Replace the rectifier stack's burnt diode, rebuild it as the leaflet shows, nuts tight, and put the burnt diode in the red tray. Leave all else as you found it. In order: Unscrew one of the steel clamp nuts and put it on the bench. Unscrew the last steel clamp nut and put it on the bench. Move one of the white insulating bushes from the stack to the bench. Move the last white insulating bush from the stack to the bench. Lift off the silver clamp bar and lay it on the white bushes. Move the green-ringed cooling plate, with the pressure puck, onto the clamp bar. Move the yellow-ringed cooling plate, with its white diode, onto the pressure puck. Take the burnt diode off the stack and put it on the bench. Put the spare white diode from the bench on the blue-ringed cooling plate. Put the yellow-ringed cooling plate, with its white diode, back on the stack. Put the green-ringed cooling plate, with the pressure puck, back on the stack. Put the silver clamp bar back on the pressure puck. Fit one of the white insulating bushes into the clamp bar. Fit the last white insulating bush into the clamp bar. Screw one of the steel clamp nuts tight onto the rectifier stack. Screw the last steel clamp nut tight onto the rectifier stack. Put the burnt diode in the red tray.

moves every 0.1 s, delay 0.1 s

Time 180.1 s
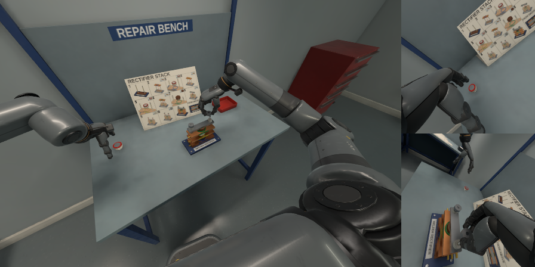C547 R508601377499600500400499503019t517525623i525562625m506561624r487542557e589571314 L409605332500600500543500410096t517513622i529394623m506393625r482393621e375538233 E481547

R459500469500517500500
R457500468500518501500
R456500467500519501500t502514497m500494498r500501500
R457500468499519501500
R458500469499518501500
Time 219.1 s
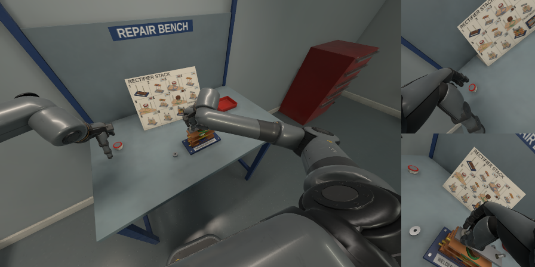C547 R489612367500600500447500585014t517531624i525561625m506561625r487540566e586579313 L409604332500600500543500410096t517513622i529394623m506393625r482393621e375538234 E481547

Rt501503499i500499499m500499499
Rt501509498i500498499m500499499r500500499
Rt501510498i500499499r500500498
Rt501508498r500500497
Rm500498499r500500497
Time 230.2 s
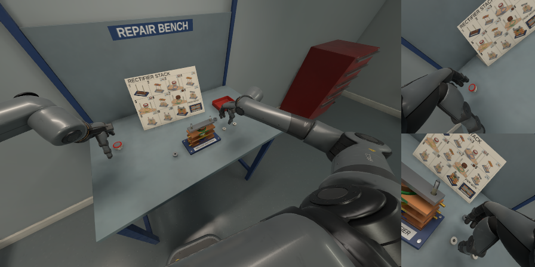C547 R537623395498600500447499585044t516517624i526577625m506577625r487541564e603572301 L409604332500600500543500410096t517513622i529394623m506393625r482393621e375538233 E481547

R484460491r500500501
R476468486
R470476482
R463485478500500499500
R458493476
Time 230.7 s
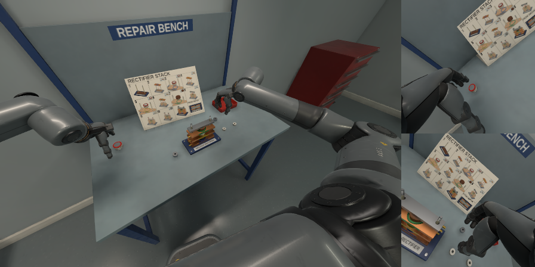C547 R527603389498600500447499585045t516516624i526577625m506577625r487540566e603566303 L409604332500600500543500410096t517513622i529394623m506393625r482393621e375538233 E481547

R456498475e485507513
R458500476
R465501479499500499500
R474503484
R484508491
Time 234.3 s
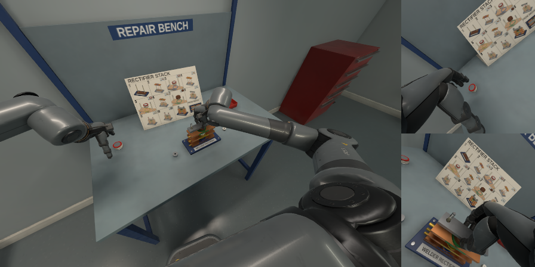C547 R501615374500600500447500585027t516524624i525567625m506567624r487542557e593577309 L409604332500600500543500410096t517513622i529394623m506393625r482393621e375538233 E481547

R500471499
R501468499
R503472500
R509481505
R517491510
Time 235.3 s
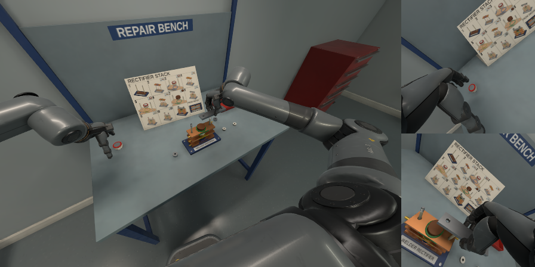C547 R518602384500600500447500585027t516524624i525567625m506567624r486542556e600566306 L409604332500600500543500410096t517513622i529394623m506393625r482393621e375538233 E481547

R547499528501500500500
R542502524
R535507520
R525516515
R516527510
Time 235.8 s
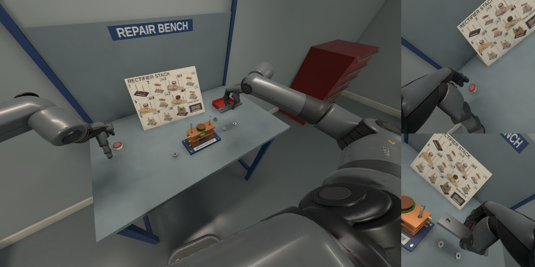C547 R541604397500600501447499585027t516524624i525567625m506567624r486542556e604563302 L409604332500600500543500410096t517513622i529394623m506393625r482393621e375538233 E481547

R509539505
R503547502
R500552500
R499551500
R499541499
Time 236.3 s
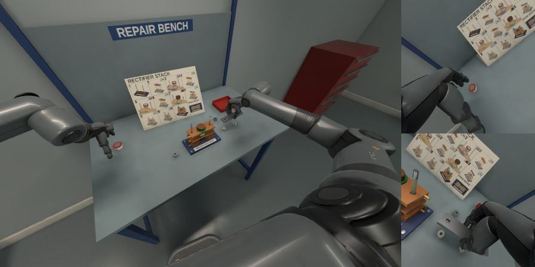C547 R546629400500600500447500585027t516524624i525567625m506567624r486542556e601574301 L409604332500600500543500410096t517513622i529394623m506393625r482393621e375538233 E481547

R500529499
R500514499
hold
hold
hold
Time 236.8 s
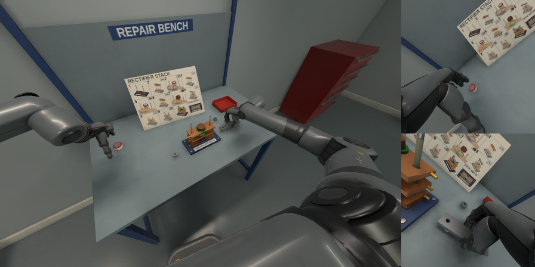C547 R546640400500600501447499585027t516524624i525567625m506567624r486542556e600578301 L409604332500600500543500410096t517513622i529394623m506393625r482393621e375538233 E481547

hold
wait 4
R500499500500501500500
R500501500499502500500
R499503500
R499503501499501501500
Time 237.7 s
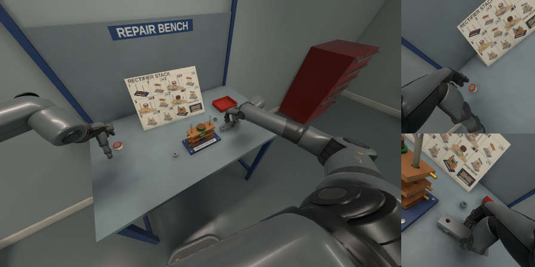C547 R546640400500600500449500586027t516524624i525567625m506567624r486542556e599579301 L409604332500600500543500410096t517513622i529394623m506393625r482393621e375538233 E481547

R500503500
R500503500500501500500
R500504499
R500503499
R500498499
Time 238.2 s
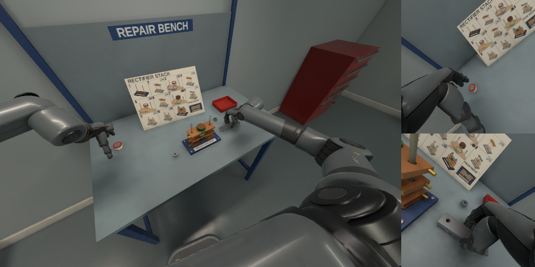C547 R545642401499600500450500586027t516524624i525567625m506567624r486542556e599579301 L409604332500600500543500410096t517513622i529394623m506393625r482393621e375538233 E481547

hold
hold
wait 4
R500500500t502513497i499493498m500495498
Rt500501500i500499500m500499500
R500500499t500499500i500501500m500501500
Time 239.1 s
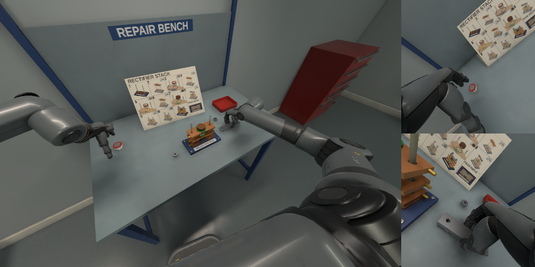C547 R546642401500600500450500586028t516523624i525567625m506568624r486542556e599579302 L409604332500600500543500410096t517513622i529394623m506393625r482393621e375538233 E481547

R500500499t500499500i500501500m500502500
R500499499t500499500i500502500m500502500
R500496500t500498500i500503500m500502500
R500485500t500493500i501509500m500507500r500499503
R500472499t501489500i501513500m500513500r500498506
R500458499t501486500i501514500m500515500r500498508
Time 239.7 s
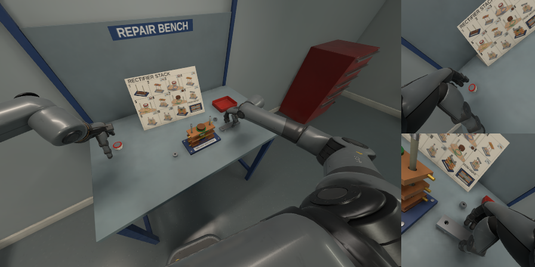C547 R545636400500600500450500586045t516516624i526578625m506577625r487541559e600577301 L409604332500600500543500410096t517513622i529394623m506393625r482393621e375538233 E481547

R498449498t501491500
R493446495r500500504
R486448491i500502499
R478456486
R470465482500499500500r500500501
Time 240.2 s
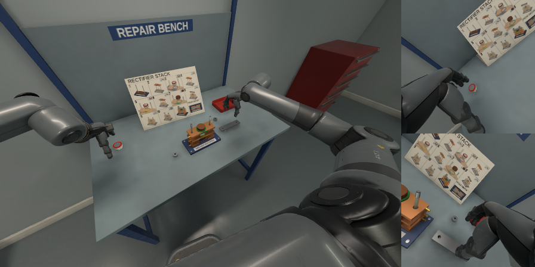C547 R541611398499600500450500587064t517507624i527587625m506587624r487540566e603568302 L409604332500600500543500410096t517513622i529394623m506393625r482393621e375538233 E481547

R462477477
R456485474500499500500
R453494471e490505509
R452498471500499500500e487506511
R454501472500498500500
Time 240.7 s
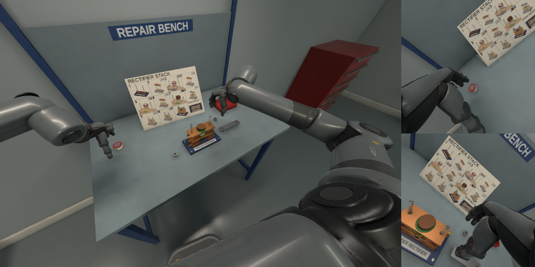C547 R519602385500600500449500586064t517507624i527587624m506587624r487540567e601567305 L409604332500600500543500410096t517513622i529394623m506393625r482393621e375538233 E481547

R458505475
R468513481
R477519487
R488524492
R494525496
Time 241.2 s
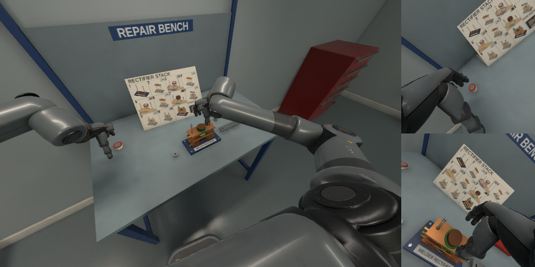C547 R501608374500600500447500585064t517507624i527587624m506587624r487540567e594574309 L409605332500600500543500410096t517513622i529394623m506393625r482393621e375538233 E481547

R498516498
hold
hold
R501500500
hold
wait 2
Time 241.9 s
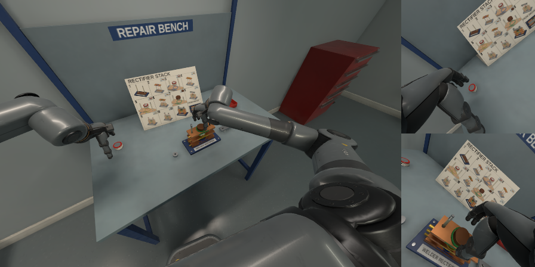C547 R501614373500600500447499585064t517507624i527587624m506587624r487540567e593577308 L409605332500600500543500410096t517513622i529394623m506393625r482393621e375538233 E481547

hold
R500510501t500502500i500496500m500497500
R500520501500499499500t500504500i499494500m500495500
R500524501i499494500m500495500
R500521501500500500500t500504500i499494500m500495500
R500513500t500503500i500495500m500495500
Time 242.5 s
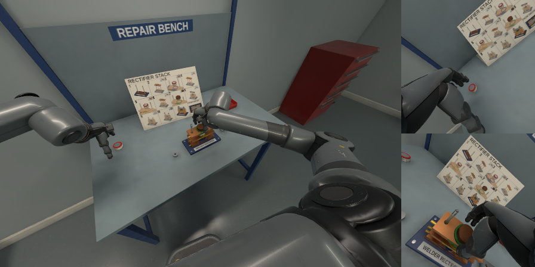C547 R501621374501600500447500584056t517510624i527581624m506582625r487540567e592581307 L409605332500600500543500410096t517513622i529394623m506393625r482393621e375538233 E481547

Rt500499500i500500501m500495500
Rt500504500i500498500m500498500
Rt501517498i499492499m500493498r500500498
Rt502529495i499486498m500488497r500500497
Rt502532493i499484497m500486496r500500497
Rt503533493i499482497m500483496r500500497
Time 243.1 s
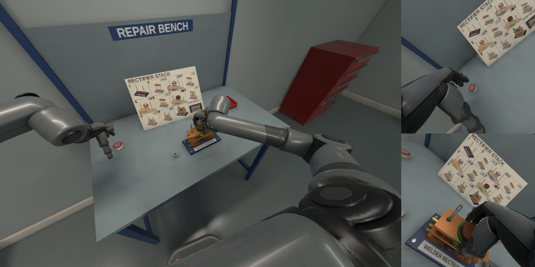C547 R501624374500600500447500585051t517512624i526579625m506579624r487540564e592581307 L409605332500600500543500410096t517513622i529394623m506393625r482393621e375538233 E481547

Rr500500497
Rr500500497
R500497500r500500497
R500493500
R500482500r500501497
